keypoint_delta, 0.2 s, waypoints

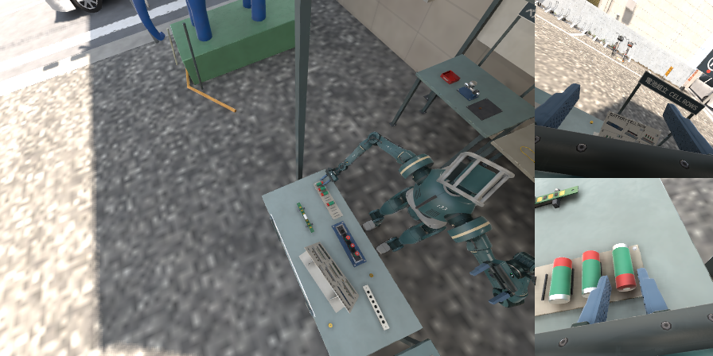R 260 1711 779, -71 64 -29, -38 0 93, 36. L 751 1097 -1, -89 7 -44, -44 -28 85, 110. Base. Camera 1743, -11 89 44, 99 12 0

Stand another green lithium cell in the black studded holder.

R498506498 B500500500
